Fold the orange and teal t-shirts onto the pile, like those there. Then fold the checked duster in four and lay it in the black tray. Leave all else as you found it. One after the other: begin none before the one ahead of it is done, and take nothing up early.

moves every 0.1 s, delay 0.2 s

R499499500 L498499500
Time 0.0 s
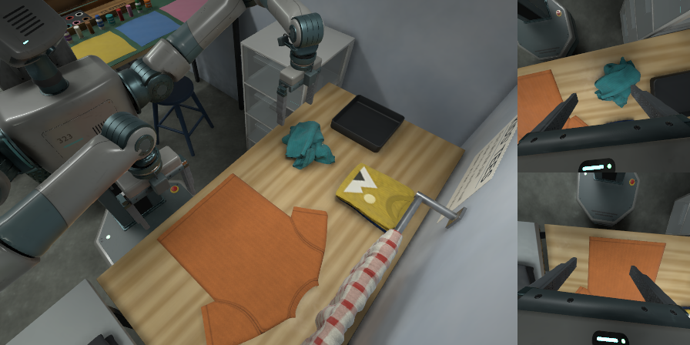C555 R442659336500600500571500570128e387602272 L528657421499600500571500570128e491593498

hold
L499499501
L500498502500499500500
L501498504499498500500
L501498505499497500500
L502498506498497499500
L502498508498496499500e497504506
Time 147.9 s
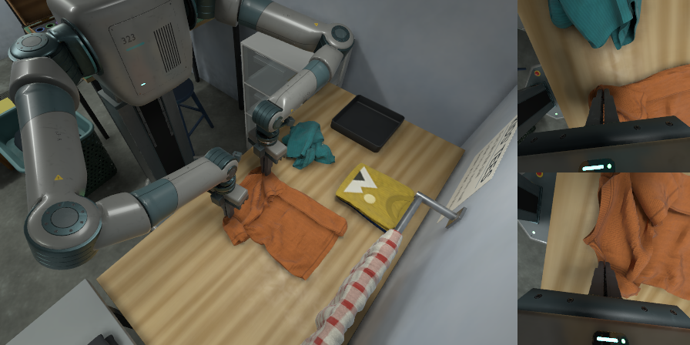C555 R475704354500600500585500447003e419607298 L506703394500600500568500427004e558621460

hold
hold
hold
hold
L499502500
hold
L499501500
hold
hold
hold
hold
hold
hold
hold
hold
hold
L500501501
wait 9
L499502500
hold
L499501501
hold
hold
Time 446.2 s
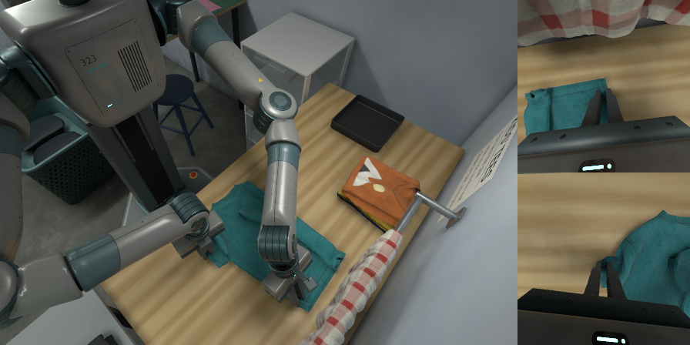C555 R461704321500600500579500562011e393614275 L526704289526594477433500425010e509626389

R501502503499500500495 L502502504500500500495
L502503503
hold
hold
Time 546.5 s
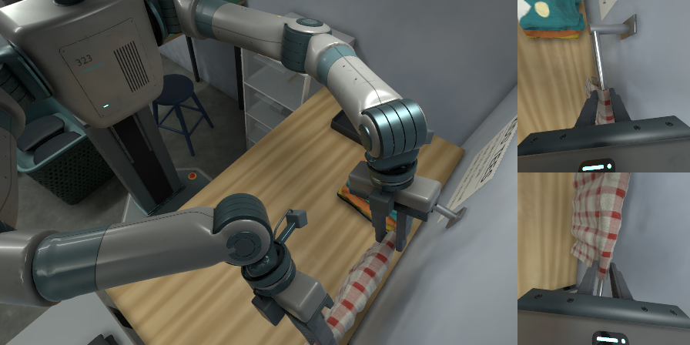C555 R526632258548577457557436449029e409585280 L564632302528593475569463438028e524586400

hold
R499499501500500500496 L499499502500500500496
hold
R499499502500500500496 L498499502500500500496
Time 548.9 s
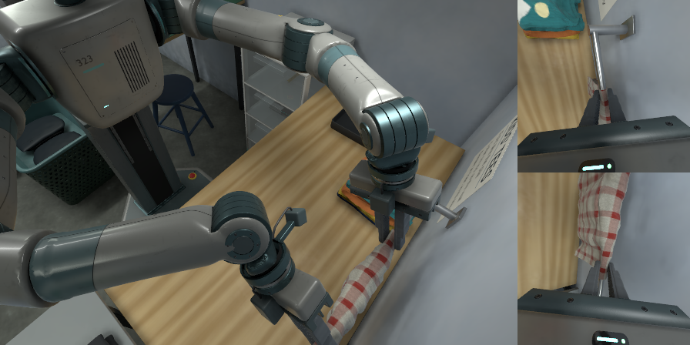C555 R525631258548577457557436449019e408584280 L564632302528593475569463438018e525586401

R496494504 L497493503500500500506
R496494504500500500506 L497494503
R497497502500500500506 L498497502500500500506
R499498501500500501506 L499498501500500500506
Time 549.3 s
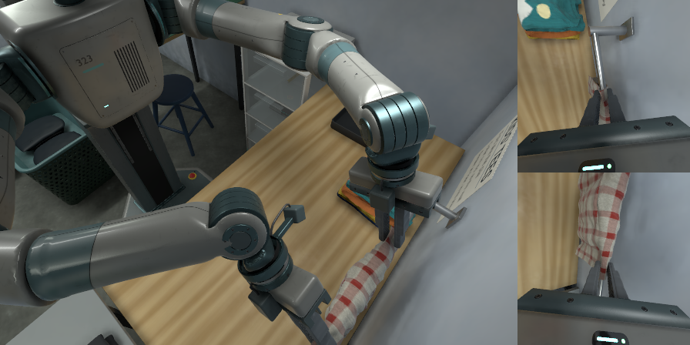C555 R525629259548577457557436449016e407584280 L564629303528593475569463438015e525585401

R498497501500500500506 L499497502500500500506
R498496503500500500506 L498496503500500500506
R497496503500500500506 L498496503500500500506
R497496503 L498495502500500500506
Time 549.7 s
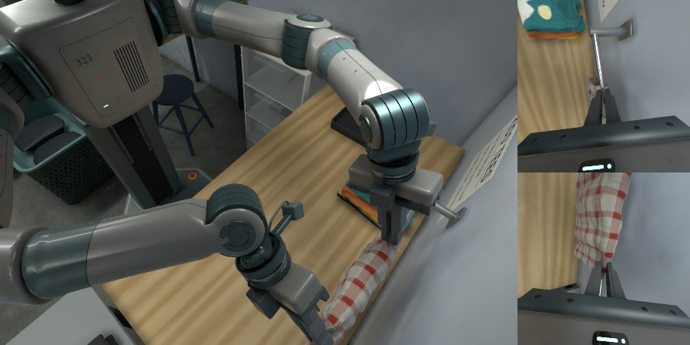C555 R524629260548577457557436449012e407583280 L563628303528593475569463438007e524584401

R497496503 L498496502500500500506
R498496502 L498496502500500500506
R498496502 L497497503500500500506
R498496502 L498497503500500500506
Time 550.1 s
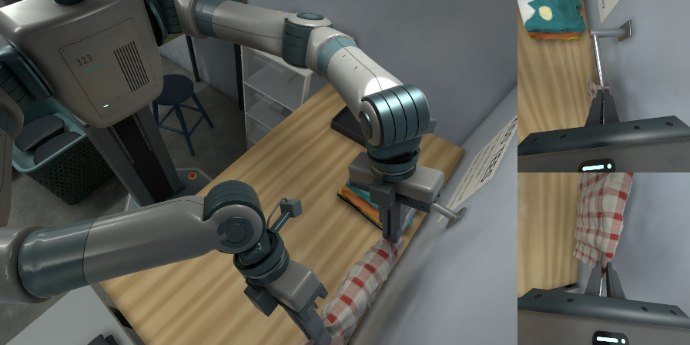C555 R523628260548577457557436449012e407583279 L563627303528593475569462438003e525584401

R497496503 L498496503
hold
hold
L499498501
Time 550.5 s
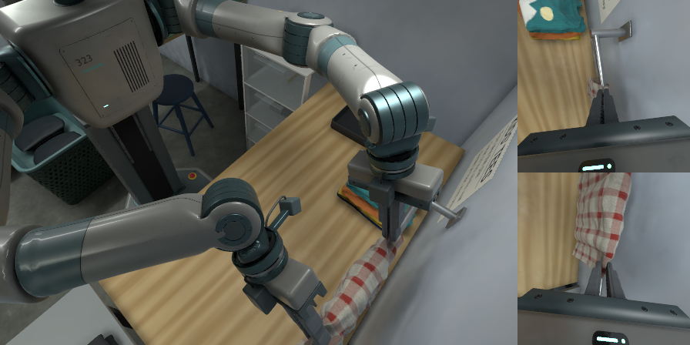C555 R523627261548577457557436449012e406582279 L563626304528593475569463438003e525583402

hold
hold
hold
hold
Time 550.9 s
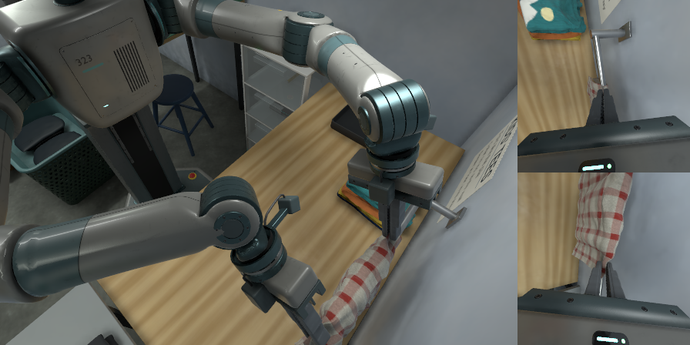C555 R523626261548577457557436449012e406582279 L562626304528593475569463438003e525583402

hold
hold
hold
R499499501500500500490 L499499502500500500490
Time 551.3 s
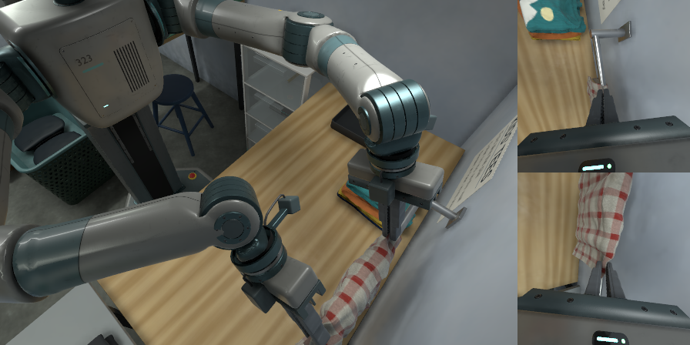C555 R523626261548577457557436449012e406582279 L562626304528593475569463438003e525583402

hold
hold
L499499501
hold
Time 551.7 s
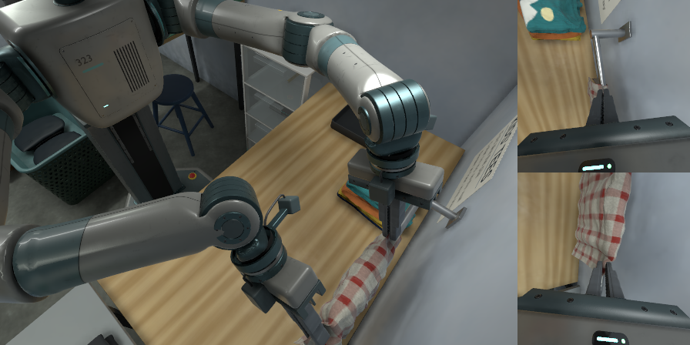C555 R523626261548577457557436449009e406582279 L562626304528593475569463438002e525583402

hold
hold
hold
hold
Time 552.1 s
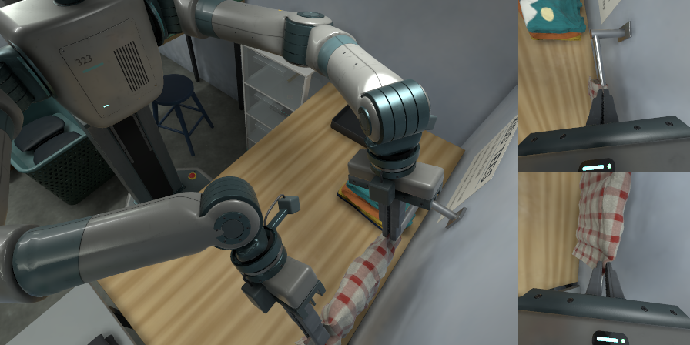C555 R523626261548577457557436449009e406582279 L563626304528593475569463438002e525583402

hold
R499493502 L498494502
R498488503501500501500 L498488503
R496482504502499502500 L497482504
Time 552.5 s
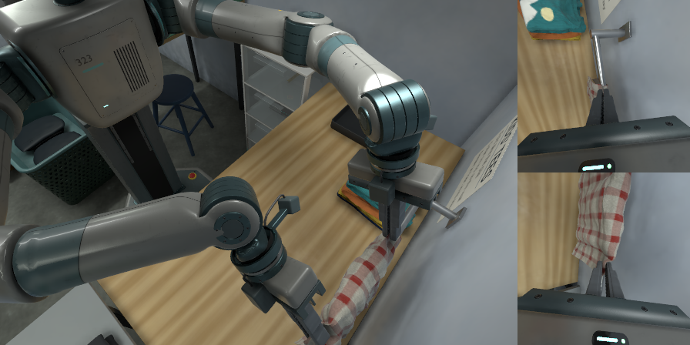C555 R523626261548577457557436449009e406582279 L563626304528593475569463438002e525583402

R495480505502500503500 L496480506
R494478506503500503500 L494478507
R493476507503500504500 L493477508
R491474508504500505500 L491475509500501501500
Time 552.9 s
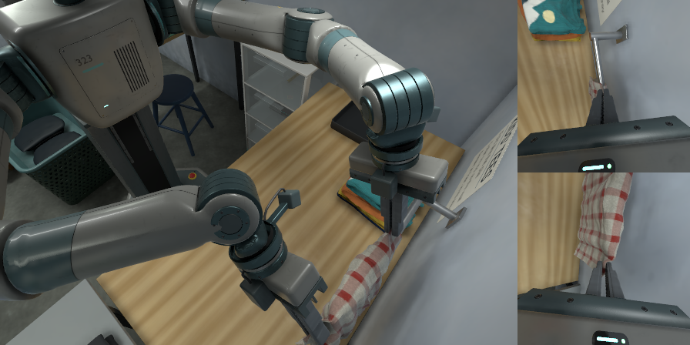C555 R522622262546578459558438448009e406579280 L562621304528593475569463438002e525581402

R489474510504500505500 L489475511
R488475512504500505500 L487476513501500502500
R487478512504500505500 L486477514
R488480512504500505500 L486480513e501488506
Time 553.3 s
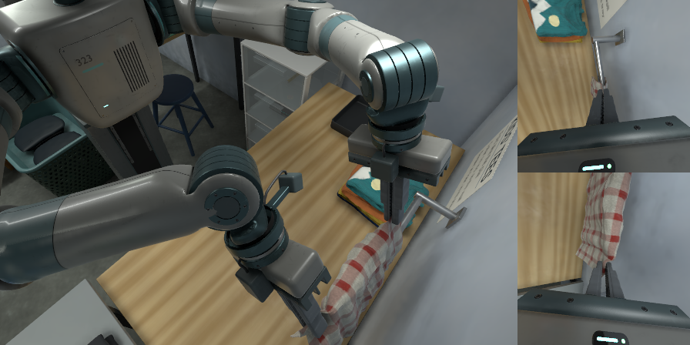C555 R519614264542582462561443445009e407574281 L559613307527593475569463438002e525577404

R488483510504500505500 L486483513501500501500
R489486510503500504500 L488486512
R490488509503500503500 L488488511
R493492506 L492492508501500501500
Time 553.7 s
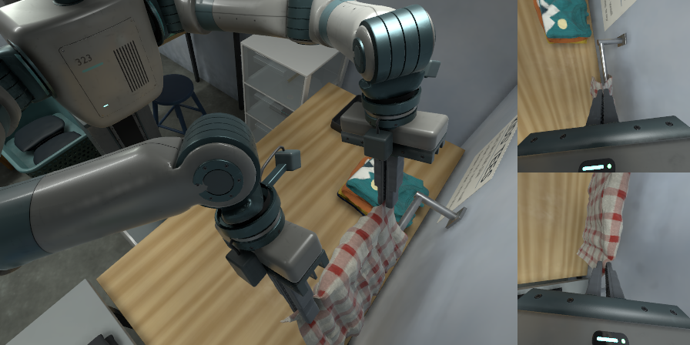C555 R515607268538586466565450443009e407569283 L555606311527593476570464438002e527573407

hold
hold
hold
hold
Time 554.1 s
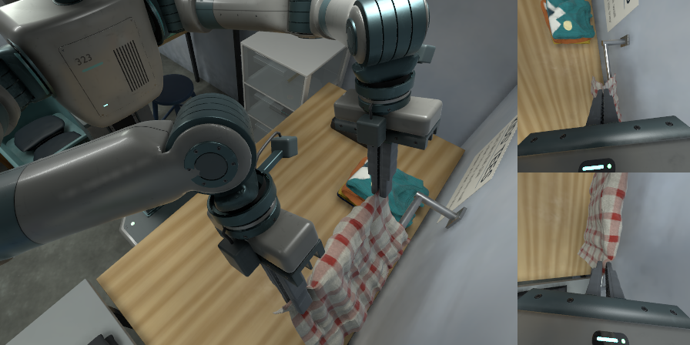C555 R513604270535588469566453441009e407567283 L552603314525594477570466437002e527571409

hold
hold
hold
hold
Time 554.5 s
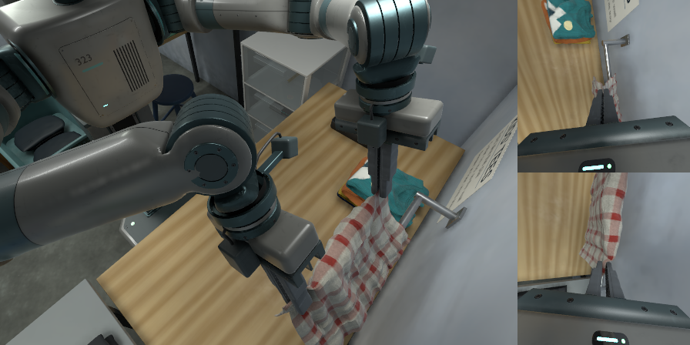C555 R513604270535588469566453441009e407567283 L552603314525594477570466437002e527571409

hold
hold
hold
hold
